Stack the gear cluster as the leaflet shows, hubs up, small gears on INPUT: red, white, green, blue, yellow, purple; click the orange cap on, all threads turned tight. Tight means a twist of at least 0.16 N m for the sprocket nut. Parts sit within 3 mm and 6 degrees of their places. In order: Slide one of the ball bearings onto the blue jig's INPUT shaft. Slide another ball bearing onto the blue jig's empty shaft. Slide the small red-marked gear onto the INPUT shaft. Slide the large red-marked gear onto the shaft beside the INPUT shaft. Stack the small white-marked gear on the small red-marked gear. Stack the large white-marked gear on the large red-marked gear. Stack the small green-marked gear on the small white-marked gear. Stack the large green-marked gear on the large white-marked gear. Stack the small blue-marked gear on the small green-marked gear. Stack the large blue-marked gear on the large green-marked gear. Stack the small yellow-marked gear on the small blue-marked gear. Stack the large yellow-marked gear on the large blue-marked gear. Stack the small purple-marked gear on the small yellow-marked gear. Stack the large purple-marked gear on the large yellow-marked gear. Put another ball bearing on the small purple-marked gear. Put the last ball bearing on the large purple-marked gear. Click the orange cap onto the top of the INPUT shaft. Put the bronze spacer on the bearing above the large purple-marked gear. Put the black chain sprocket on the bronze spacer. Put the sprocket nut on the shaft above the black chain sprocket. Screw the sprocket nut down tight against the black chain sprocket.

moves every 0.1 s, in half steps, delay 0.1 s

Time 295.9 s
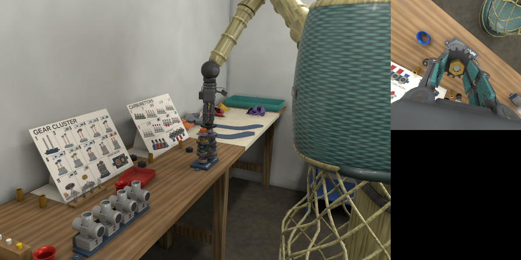C517 R520599622500600500509500400045e588446650

R500498498500396500500
R500500498500402500500
R500500498500420500500
R500498500502444500500
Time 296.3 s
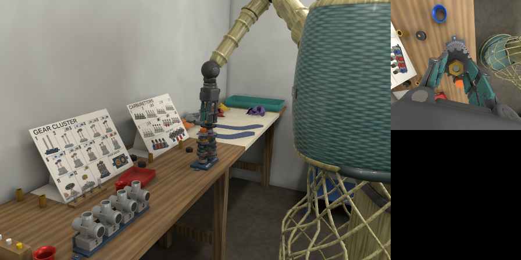C517 R520599622500600499574500433045e593451654

R500498498502474500500
R500500498500494500500
hold
R502498500500500500460
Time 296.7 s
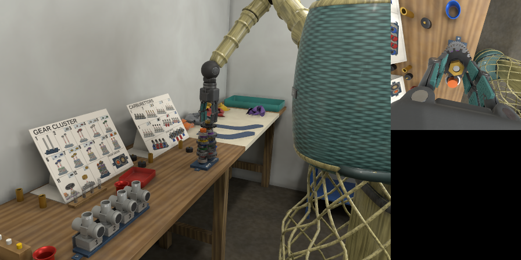C517 R520599622500600500585500447045e593452655

R502498498500500500460
R500498498500500500460
R498500498500500500470
hold
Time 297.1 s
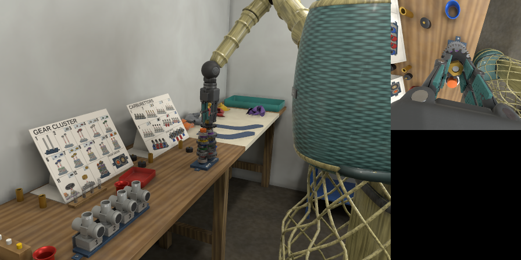C517 R521599622500600500585500447029e593452655

hold
R498500498500518500500
R498500498500558500500
R498500498500590500500
